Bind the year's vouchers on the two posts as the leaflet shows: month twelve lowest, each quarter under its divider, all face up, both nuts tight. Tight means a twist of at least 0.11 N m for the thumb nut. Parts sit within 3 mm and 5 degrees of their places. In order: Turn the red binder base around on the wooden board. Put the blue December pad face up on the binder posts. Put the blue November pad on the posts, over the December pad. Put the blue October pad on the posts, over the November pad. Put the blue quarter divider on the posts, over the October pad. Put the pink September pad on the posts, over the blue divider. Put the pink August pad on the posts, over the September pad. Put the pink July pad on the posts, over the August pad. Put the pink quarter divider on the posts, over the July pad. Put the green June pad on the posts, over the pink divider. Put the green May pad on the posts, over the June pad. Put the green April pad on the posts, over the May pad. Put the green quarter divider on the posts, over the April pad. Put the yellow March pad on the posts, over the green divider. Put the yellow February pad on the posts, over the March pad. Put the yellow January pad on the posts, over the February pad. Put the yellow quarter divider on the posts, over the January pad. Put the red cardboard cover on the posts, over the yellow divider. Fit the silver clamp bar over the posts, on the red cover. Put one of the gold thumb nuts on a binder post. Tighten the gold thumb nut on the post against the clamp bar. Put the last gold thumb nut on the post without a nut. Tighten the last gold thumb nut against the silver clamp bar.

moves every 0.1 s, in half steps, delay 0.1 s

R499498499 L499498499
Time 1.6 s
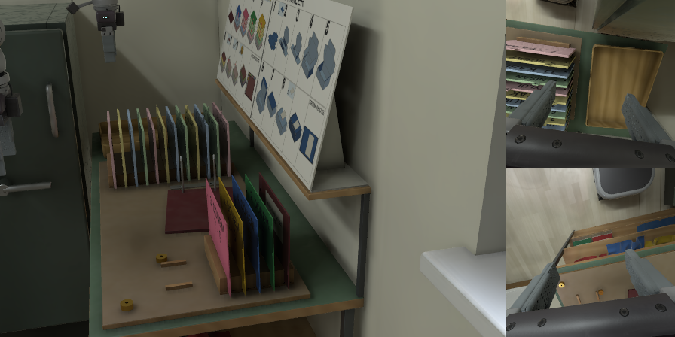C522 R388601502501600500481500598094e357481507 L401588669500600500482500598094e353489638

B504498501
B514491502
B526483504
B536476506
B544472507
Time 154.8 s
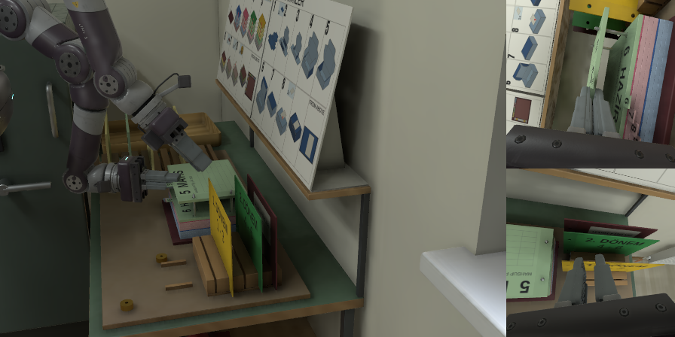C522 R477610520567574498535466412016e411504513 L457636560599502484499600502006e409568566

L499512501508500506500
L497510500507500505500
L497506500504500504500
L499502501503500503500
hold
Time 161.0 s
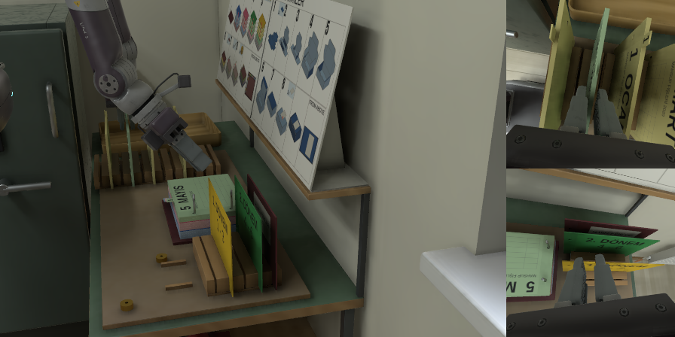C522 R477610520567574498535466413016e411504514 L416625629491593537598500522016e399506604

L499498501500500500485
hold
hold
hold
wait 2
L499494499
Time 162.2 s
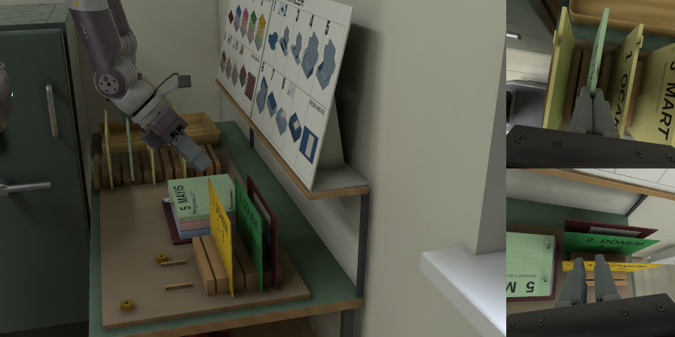C522 R477610520567574498535466413016e411504514 L416618629492593537598500522006e395498602

L506404471
L506396465
L509394459503504500500
L512398457507508502500
L518412457518518505500
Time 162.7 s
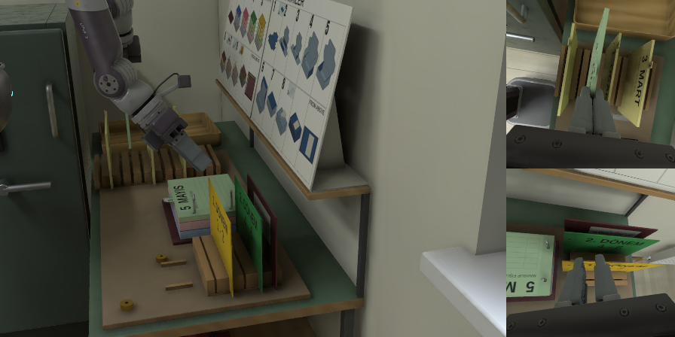C522 R477610520567574498535466413016e411504514 L419588619493592540598500519006e379482593

L523428457528528507500
L531446456538538509500
L536458457545546511500
L537468461548550511500
L539474462549550510500
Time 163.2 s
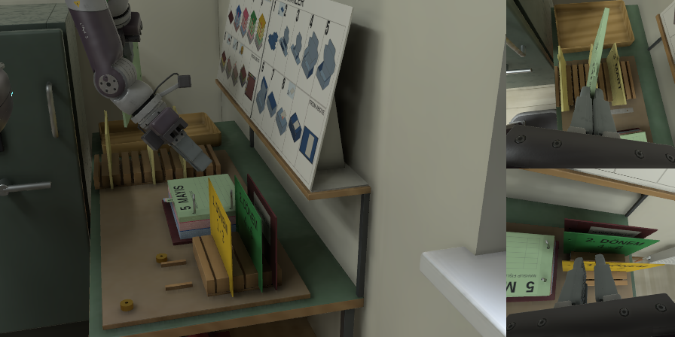C522 R477610520567574498535466413016e412504514 L426575608503574567599507487006e379482580

L539484462549550510500
L537492464548550511500
L537498464548550511500
L536506465548550511500
L534516464548550511500
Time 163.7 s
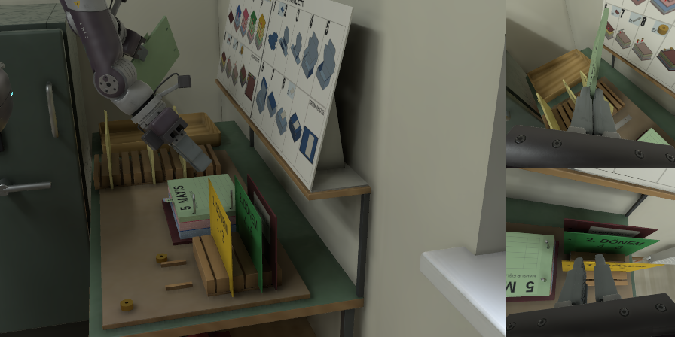C522 R477610520567574498535466412016e411504514 L437572598535540585582531452006e385492565

L532522463549550510500
L530530462549550510500
L527538462548550511500
L526548460548550511500
L525556459549550512500
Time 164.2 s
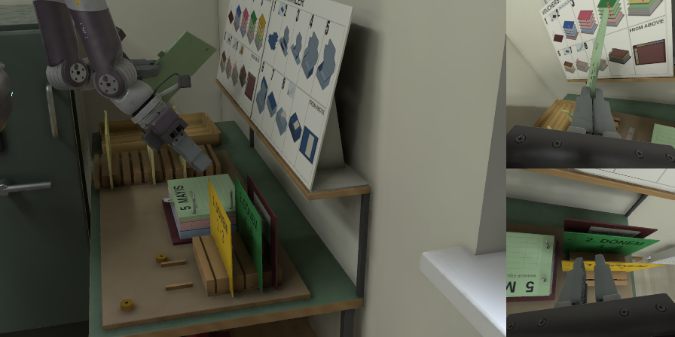C522 R477610520567574498535466412016e411504514 L447582586573505568548566443006e394511554

L522564459549550512500
L519572456548552511500
L518582454548552511500
L514590453549550512500
L510600451549550512500e542610529
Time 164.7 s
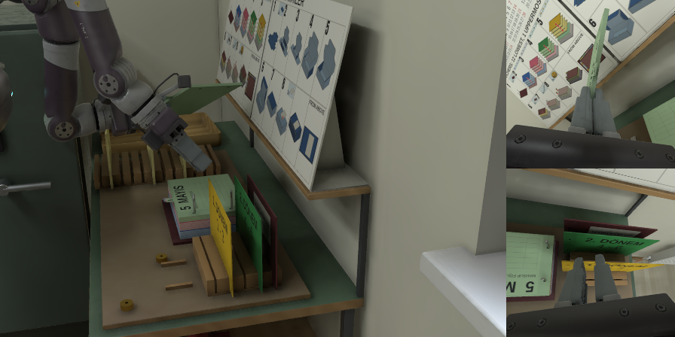C522 R477610520567574498535466412016e411504514 L453600575595493530519590462006e404539554

Re500502500 L508606449546550512500e542608540
L508602455542544511500
L505592461535538509500
L501566472525528507500
L499540484515516505500
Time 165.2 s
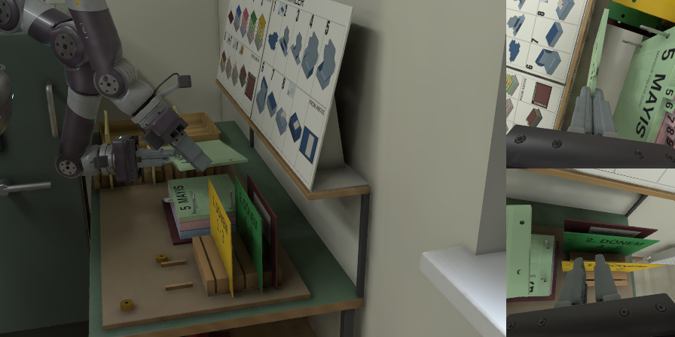C522 R477610520567574498535466412016e411504514 L456626562599498489502600495006e410562564

L499518493507508502500
hold
hold
hold
L500500500
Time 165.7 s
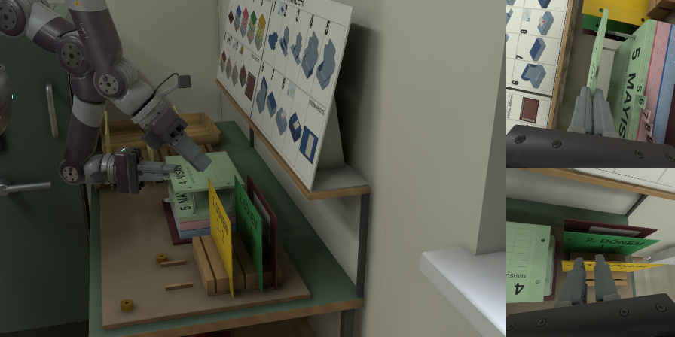C522 R477610520567574498535466412016e411504514 L456630560599500483500600500006e411563566

L503504497501498499500
L503506497
L500508497
L499510499
L499510499
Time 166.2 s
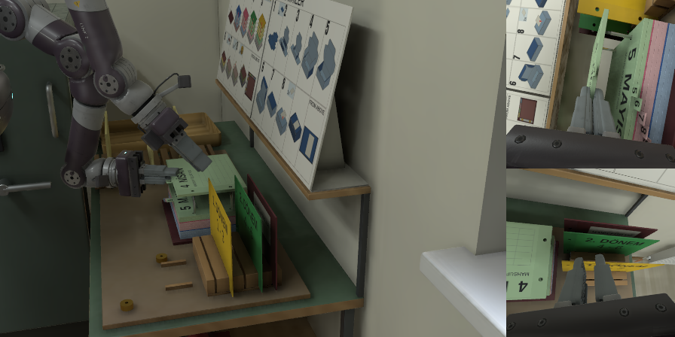C522 R477610520567574498535466412016e411504514 L457633559599500484500600501006e410565565

L499508501
L499506501
hold
hold
L497498500
hold
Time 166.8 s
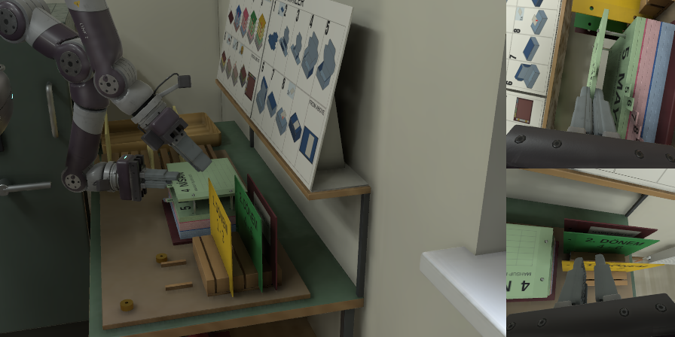C522 R477610520567574498535466412016e411504514 L457634559599500484500600501006e410567565

hold
L499502501
L499506501
L499508501503500503500
L499510501507500505500
L497508500508500506500
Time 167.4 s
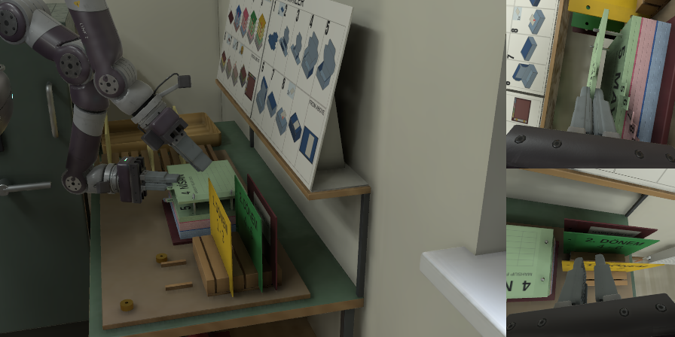C522 R477610520567574498535466412016e411504514 L457636559599502484498600502006e410568565

L497508500510500508500
L499506501508500506500
L499502501506500503500
hold
hold
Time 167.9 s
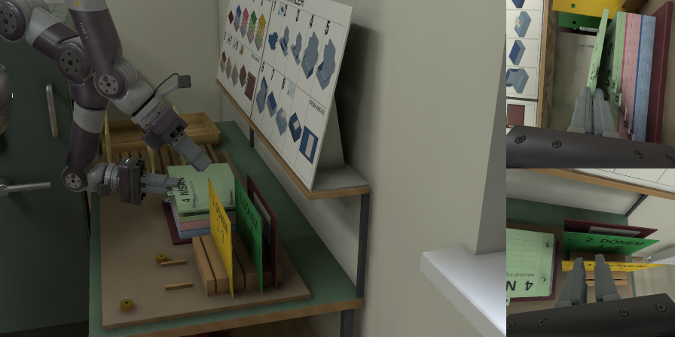C522 R477610520567574498535466412016e411504514 L457638559598508484493599509006e410566565

R501498499503508500500 L499498501500500500515
R507498496506520500500 L499498501500500500511
R515498492510536502500
R522498488514550504500 L497498503
R525500486517562504500 L491498511
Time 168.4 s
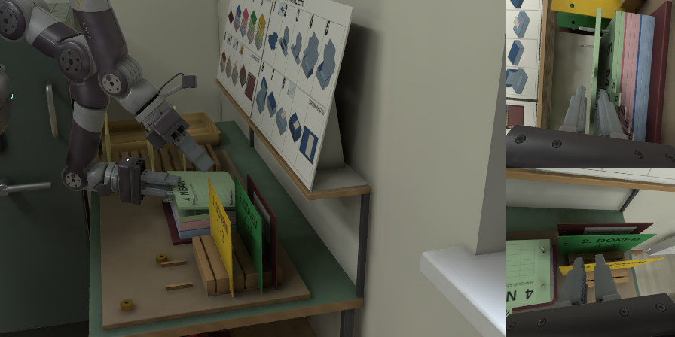C522 R480610518565575489517472405016e414504516 L457638559598509484493599509017e410566565

R526498484518572502500 L484498518
R526498484520576504500 L476498530
R526500484520576504500 L470498538
R526500487521576503500 L470498538
R523500487521576503500 L473496533
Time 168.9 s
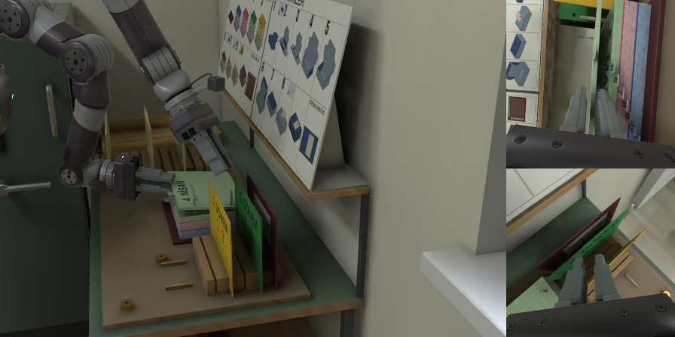C522 R489610514543583465446492416016e423508521 L451638567598509484493599509017e411567572

R522500488521576503500 L476490521
R522502491522574504500 L478478512
R522502494520568504500 L481460503499498501500
R517500495515558502500 L490448501496496504500
R511500498511540501500 L508438503485492508500
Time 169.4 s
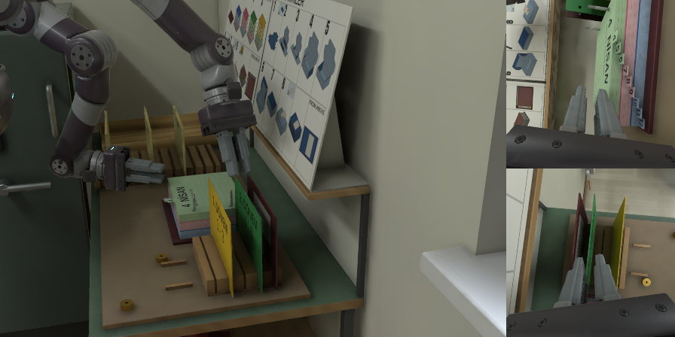C522 R495611512517591462408501461016e432519519 L446632571598510485491599508017e412561574

R506500497508524500500 L524432508474486516500
R501498499 L536436516460478528500
R499496501500502500500 L544444519451472536500
L543448521446468538500
L537448518444466540500
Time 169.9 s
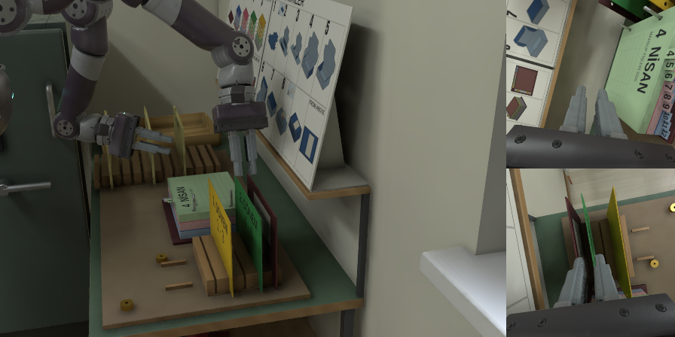C522 R496611511510593464403502476016e433521518 L455616574595530496470591472017e411528574

R497498500 L532448514443468541500
L528450513444468540500
L523454511450472537500
L518460508457476533500
L511470506470484524500
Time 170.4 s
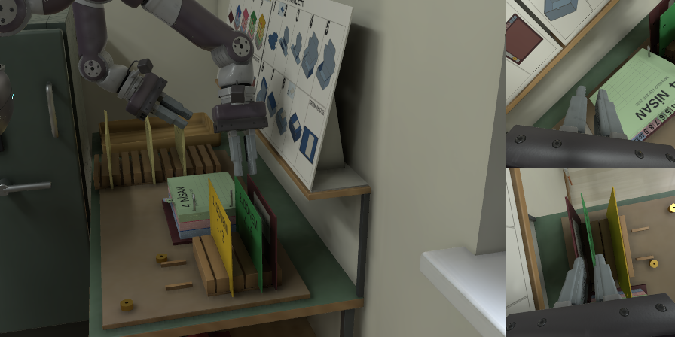C522 R496611511510593464403502476016e433521518 L463604577579561498459550424017e399500582

L507482505482490516500
L503490503
hold
L497498500500500500500
hold
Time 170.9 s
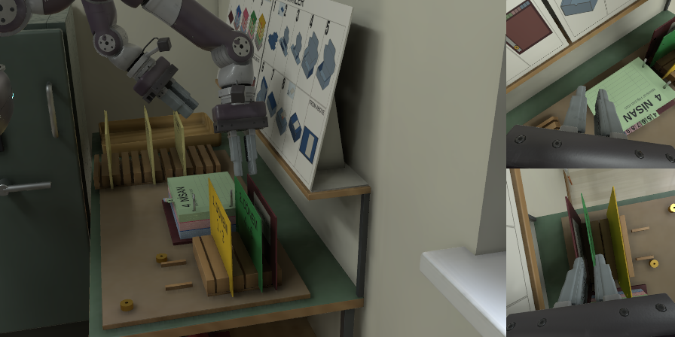C522 R496611511511593464403502476016e433521518 L465600578573568496460537416017e397496584

R497500500
R499508499
R500516494
R501526489
R501534486
R501538486
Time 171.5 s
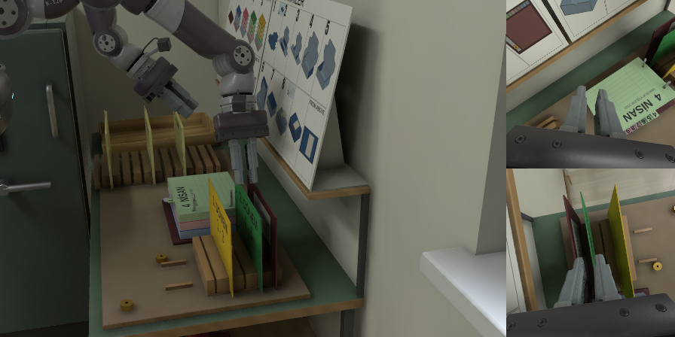C522 R497618509510593464403501476016e435525517 L465600578573568496460537416017e397496584

R502536487
R501530489
R500520492
hold
R499500499
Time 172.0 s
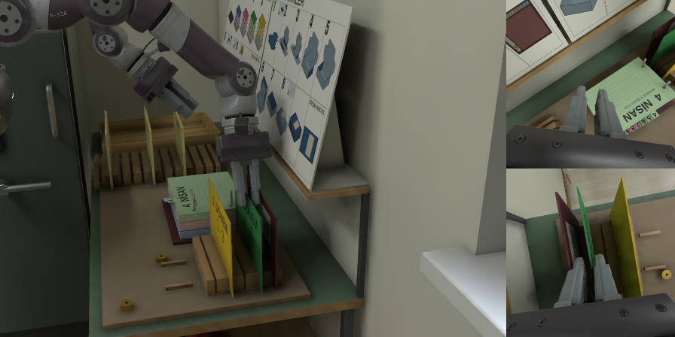C522 R498625506510593464403502476016e437531516 L465600578573568496460537416017e397496584

hold
hold
R497496500500500500484
hold
hold
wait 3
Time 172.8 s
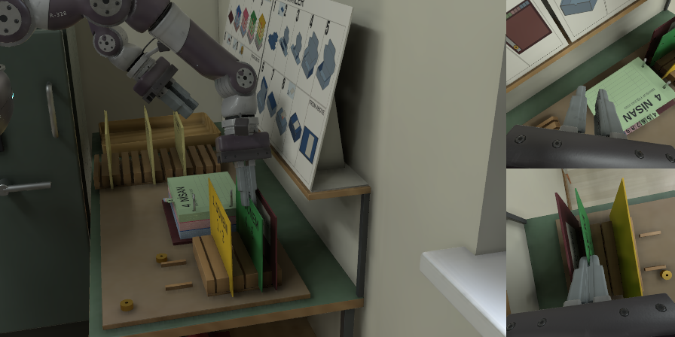C522 R498624506510593464403501476001e437531515 L465600578573568496460537416017e397496584

R499498501
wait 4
R497498503
hold
hold
R499498501
hold
hold
R499494501
R499486501
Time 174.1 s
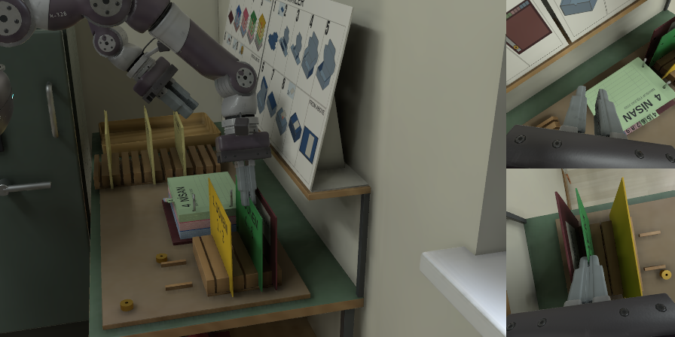C522 R498624506510593464403501476001e437531516 L465600578573568496460537416017e397496584

R496470501500502497500
R496456504 L497498500
R494436511501500499500
R492418518501500499500
R490402528
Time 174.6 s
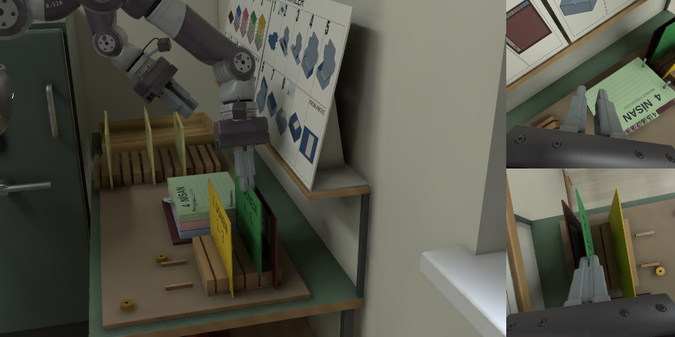C522 R497613508511593464403503476001e433520516 L465601578573568496460537416017e397496584

R488392535
R484390536496498501500
R479396530490492501500
R472410517482482498500
R466424501471472494500
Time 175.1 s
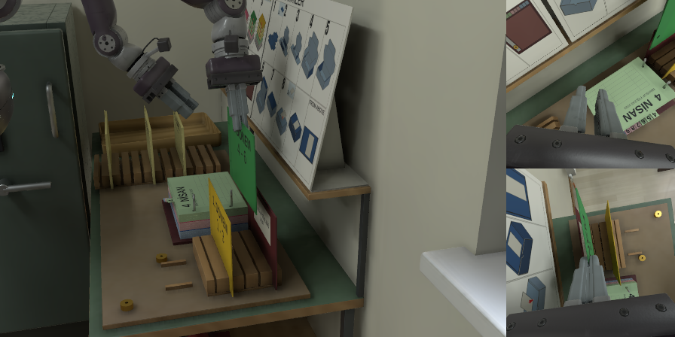C522 R493585516514591461404503471001e423504520 L465601578573568496460537416017e397497584

R461444484461462492500
R459460470454454491500
R462476461451452488500
R467490457451452488500
R472504458450450489500
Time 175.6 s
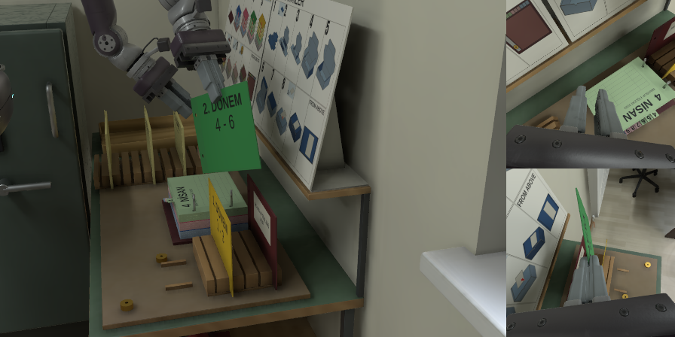C522 R483574508546564439425491435001e409492522 L465600578573568495460537416017e397497584

R478512461450450489500
R482522468450450489500
R483528475451450488500e528538507
R484532485451450488500e539552508
R483534496451450488500e549568504
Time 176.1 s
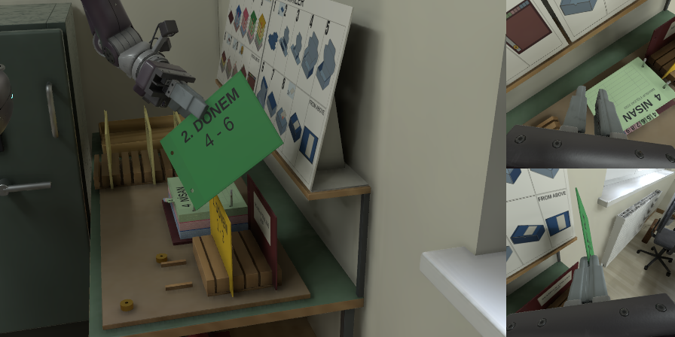C522 R479579500576532444454465418001e412499523 L465600578573568495460537416017e397496584

R483536508451450488500
R481536515451450488500
R479536524451450488500
R476536533453450486500
R472536541453448486500e532592452 Le501502499
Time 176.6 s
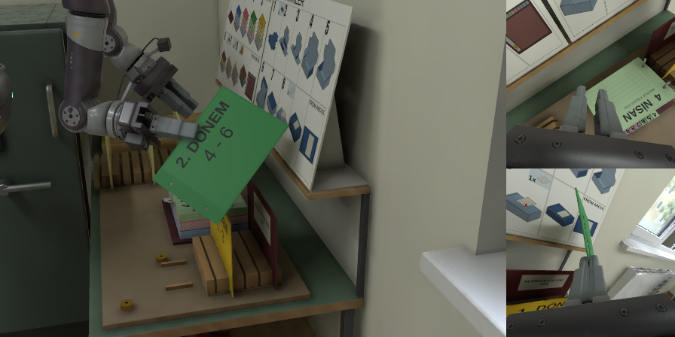C522 R475589504597503477485431429001e425523519 L465600578573568495460537416017e397496584

R471536548451448488500e512580441 Le501502499
R467536556451450488500e493564439 Le501502499
R464536565453450486500e482552441 Le503502500
R462536572453448486500e476540449 Le504500499
R459540580451448488500e474528462 Le504500499
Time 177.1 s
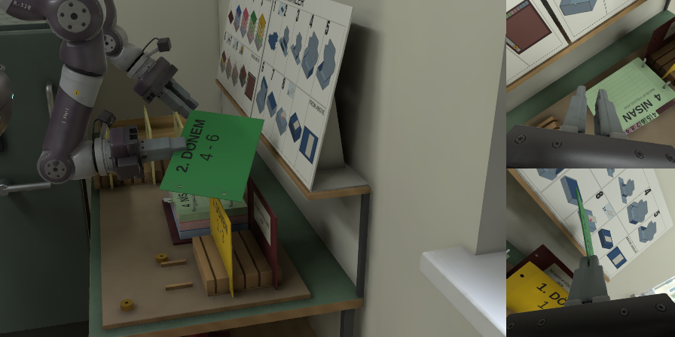C522 R467600519596491525501407464001e423539505 L465600578573568496460537416017e398496584

R459544588451450488500e477522483 Le503500500
R460548593454454488500
R464546589462460491500
R469546579471468494500
R477544567479480495500
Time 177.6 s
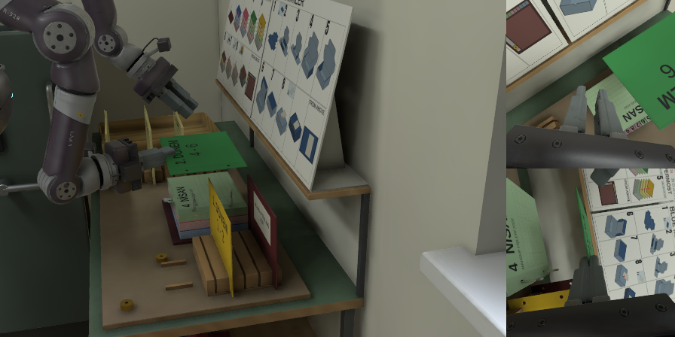C522 R457614545576501565497400505001e420545508 L465601578573568496460537416017e398496584

R484542557487490498500
R493542549499498501500
R499542541506506503500
R504542531510512502500
R506538522513514502500
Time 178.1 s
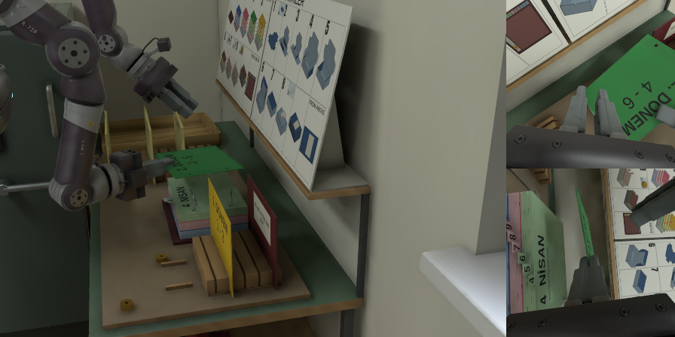C522 R455624557576502565497400507001e418557523 L465600578573568496460537416017e398496584

R505526514511512503500
R503516506508510503500
hold
hold
hold
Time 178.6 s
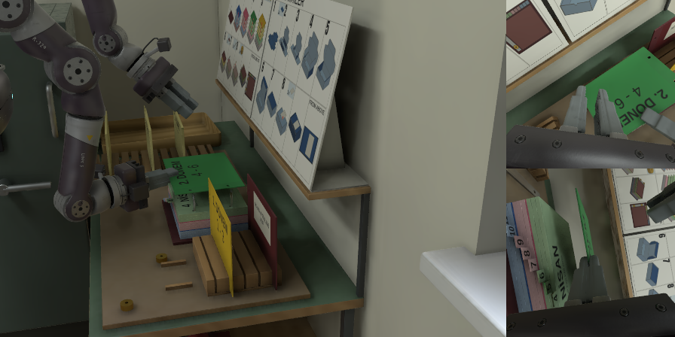C522 R457630560581498559499400499001e415563528 L465600578573568496460537416017e398496584

hold
hold
R501500504500502500500
R505504506
R505504506499502501500
R503506506
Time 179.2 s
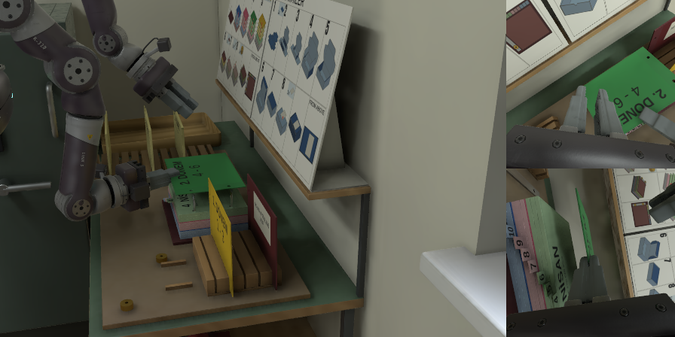C522 R458630561581499558499400499001e415563529 L465601578573568496460537416017e398496584

R501508504
R500508500
R500506500
R497506500
R497502500
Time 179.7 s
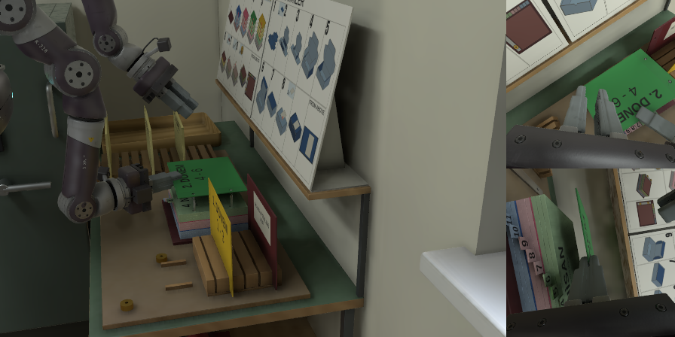C522 R458633561581499558500400499001e414565530 L465601578573568496460537416017e398496584

hold
hold
R499502499
R499506499
R499508499
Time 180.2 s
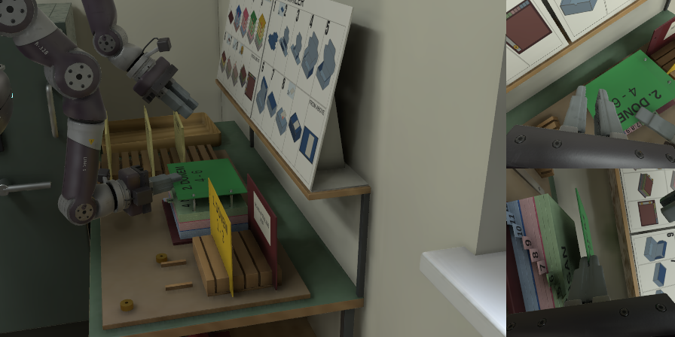C522 R458634561581500558500400500001e414566529 L465601578573568495460537416017e398496584

R499510499500502503500
R499506499501502507500
R499502501502500509500
R500500500502500509500
R499500499504500510500
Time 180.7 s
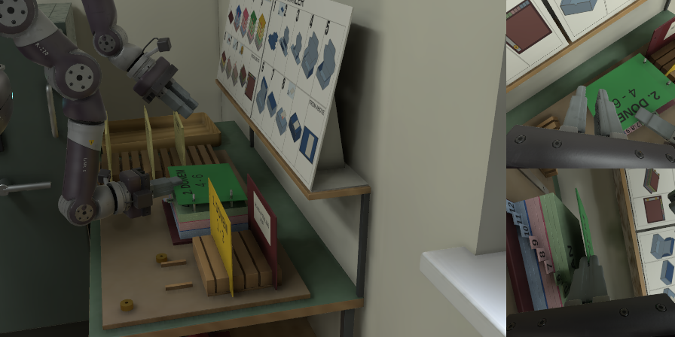C522 R459636561582504557507400498001e414566530 L465601578573568495460537416017e398496584

R499502499502500509500
R500500500500500506500
hold
hold
hold
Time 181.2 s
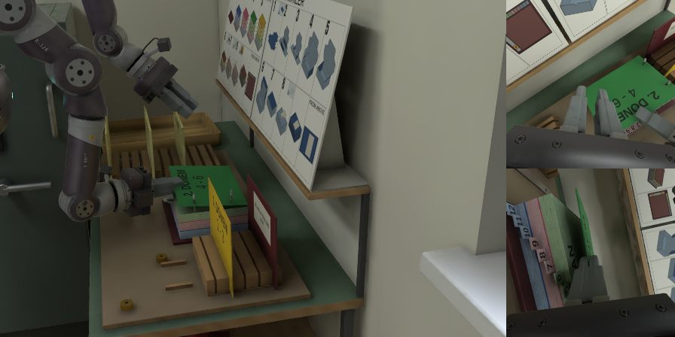C522 R459636561581507558511401497001e415564530 L465601578573568495460537416017e398496584

hold
R497498500500500500515 L497498506497492500500
L495500515494482500500
L493502531490466501500
R497498503 L491504546486450502500
R491498508 L489504556483438502500
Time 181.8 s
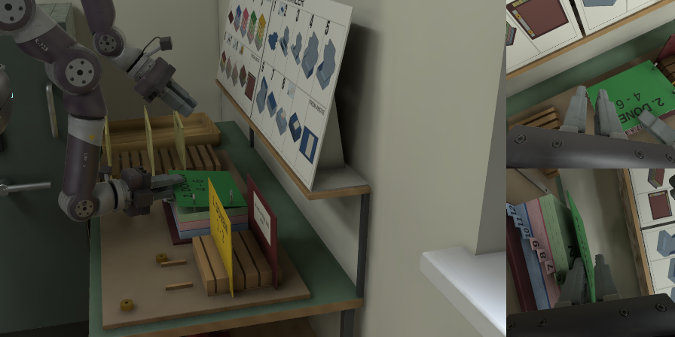C522 R458636562581507558511401497016e415564530 L464601586571569511487528405017e398496584

R485498516 L484504563482430500500
R477498529 L484506566480426502500
R473498535 L481506566480424502500
R471498537 L480506564480424502500
R473496533 L478508563480424502500
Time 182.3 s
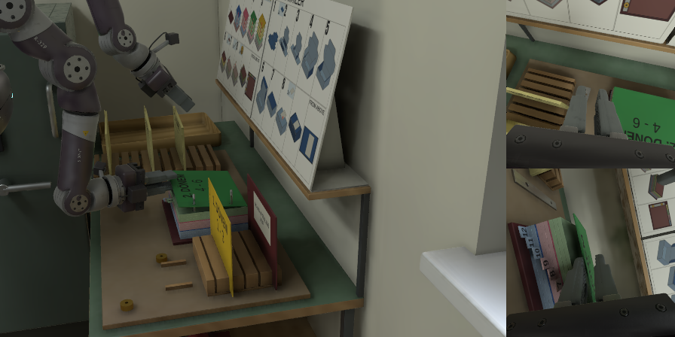C522 R453636569581507558511401497016e409564539 L460603602554575538546511412017e399497584

R476490521 L478508563480426502500
R480482510 L478508560480426502500
R483466502 L477510558479426503500
R489452494503504503500 L477514555479426503500
R507444481508512509500 L479516554480426502500
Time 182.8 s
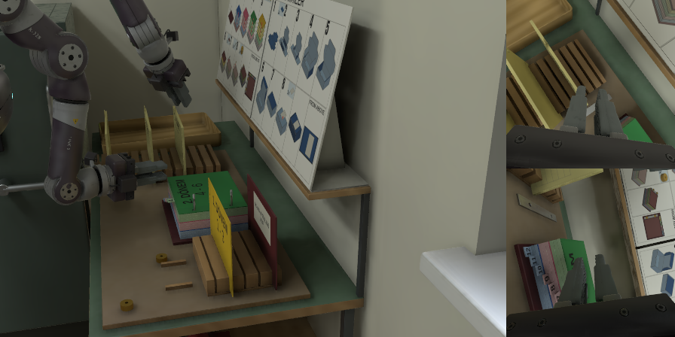C522 R448628571583509556513401496016e404557543 L454607621517586548595499468017e403501591

R527442465513520518500 L479518554480426502500
R548452443521532529500 L481520547481434503500
R560464427528542537500 L484520536483444502500
R560472417530548543500 L487514525490460501500
R553476409533550546500 L492508515494476500500
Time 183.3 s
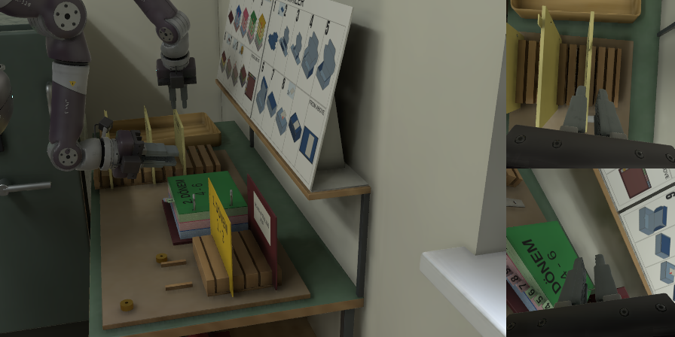C522 R460618556591525533535411470016e408536537 L450612631493592538599500517017e407508601

R546478408533550546500 L495502507497490500500
R540478407532552547500
R539478409531552550500
R537480410532550547500
R531480418528546542500
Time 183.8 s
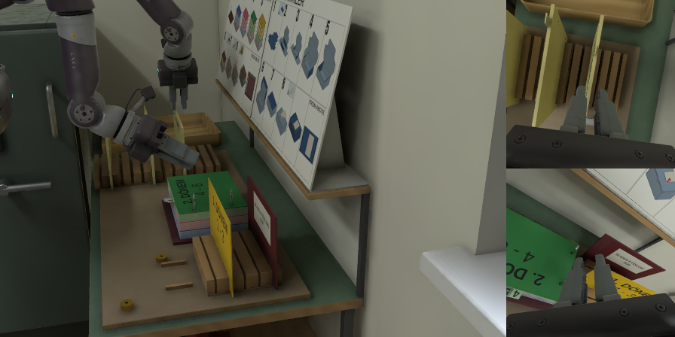C522 R472613531581558505543446428016e411512522 L450612632492593536598500522017e408509603

R525482432524540538500
R517486453517530528500
R510490469510518518500
hold
R500496494501502501500
